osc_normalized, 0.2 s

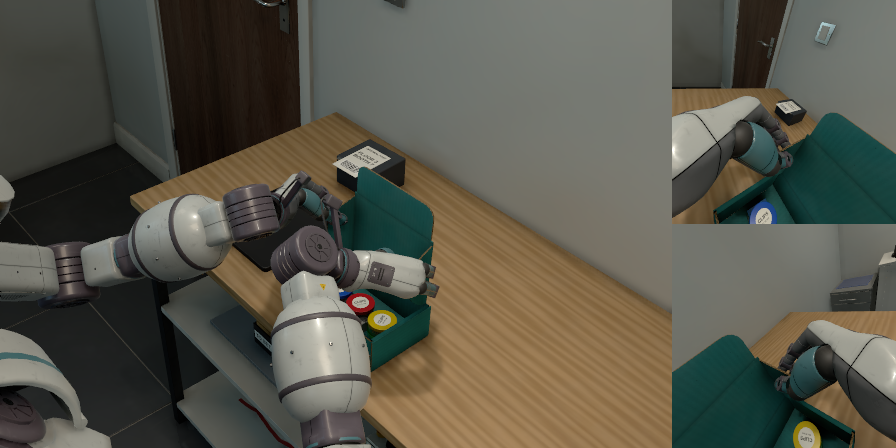R 849 -120 172, 72 29 -63, 37 -93 0, 0, tips 23 47 153, 30 68 155, 6 65 153. L 848 97 178, 71 -30 -64, -39 -92 0, 0, tips 23 -48 153, 30 -69 154, 5 -66 153. Base. Camera -7 -922 1153, 51 61 -60, 77 -64 0

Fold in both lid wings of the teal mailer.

[-0.059, 0.033, -0.032, 0.005, -0.112, -0.007, 1.00, 0.000, 0.000, 0.000, 0.000, 0.000, 0.000, 0.000, 0.000, 0.000, -0.060, -0.032, -0.037, 0.006, -0.123, 0.014, 1.00, 0.000, 0.000, 0.000, 0.000, 0.000, 0.000, 0.006, -0.007, 0.003, 0.000, 0.000, 0.000]
